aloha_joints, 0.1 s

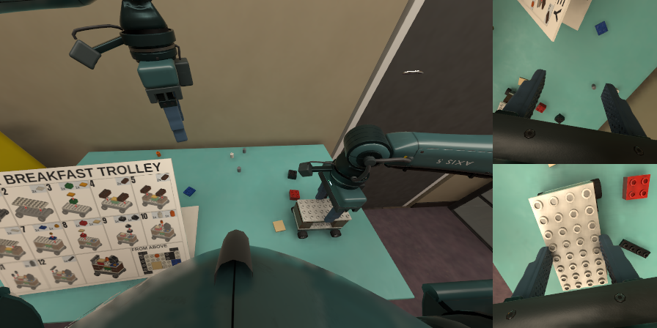R joints 95 64 -104 134 -94 82 -19, 324 -226 106, 0 0 -100, 100 -1 0, 57. L joints 124 34 -100 102 120 -94 -7, 410 118 316, 0 0 -100, 96 29 0, 68. Torso joints 292. Base. Head -3 46. Camera 110 -4 501, 70 -4 -72, -5 -100 0
[2.171, 0.588, -1.750, 1.774, 2.087, -1.634, -0.120, 0.61, 1.667, 1.114, -1.808, 2.338, -1.645, 1.432, -0.338, 0.52, 0.292, 0.000, 0.000, 0.000, -0.053, 0.798]

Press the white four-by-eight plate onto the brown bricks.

[2.170, 0.588, -1.750, 1.775, 2.087, -1.634, -0.120, 0.61, 1.657, 1.109, -1.812, 2.327, -1.658, 1.424, -0.342, 0.43, 0.292, 0.000, 0.000, 0.000, -0.052, 0.798]
